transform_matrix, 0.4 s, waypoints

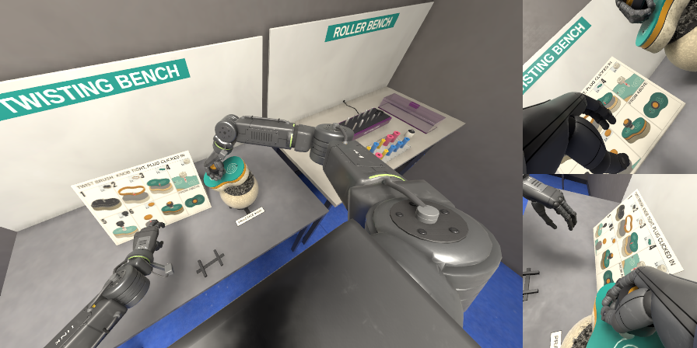R 527 -107 272, -35 -4 -94, 61 75 -26, 0, tips 14 40 101, 17 52 104, 3 54 102, -10 60 100, -23 65 92. L 468 150 192, 43 -7 -90, -84 32 -43, 41, tips 12 -12 104, 20 -66 106, 5 -67 105, -8 -34 55, -18 -33 50. Base. Head -31 52. Camera 118 -39 790, 52 -32 -79, -52 -85 0
right matrix: -0.712 0.610 -0.347 0.527 0.661 0.750 -0.038 -0.107 0.237 -0.256 -0.937 0.272; gripper: 0.000; thumb: 0.014 0.040 0.101; index: 0.017 0.052 0.104; middle: 0.003 0.054 0.102; ring: -0.010 0.060 0.100; little: -0.023 0.065 0.092
left matrix: -0.319 -0.844 0.431 0.468 -0.944 0.323 -0.067 0.150 -0.083 -0.428 -0.900 0.192; gripper: 0.041; thumb: 0.012 -0.012 0.104; index: 0.020 -0.066 0.106; middle: 0.005 -0.067 0.105; ring: -0.008 -0.034 0.055; little: -0.018 -0.033 0.050
base: 0.000 0.000 0.000
head: -0.546 0.907

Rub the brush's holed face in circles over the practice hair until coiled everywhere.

right matrix: -0.717 0.606 -0.344 0.518 0.657 0.753 -0.043 -0.078 0.233 -0.257 -0.938 0.257; thumb: 0.011 0.061 0.090; index: 0.017 0.053 0.104; middle: 0.004 0.049 0.101; ring: -0.008 0.056 0.099
left matrix: -0.319 -0.844 0.431 0.469 -0.944 0.323 -0.066 0.150 -0.083 -0.428 -0.900 0.191; gripper: 0.042; little: -0.017 -0.033 0.049
head: -0.545 0.907
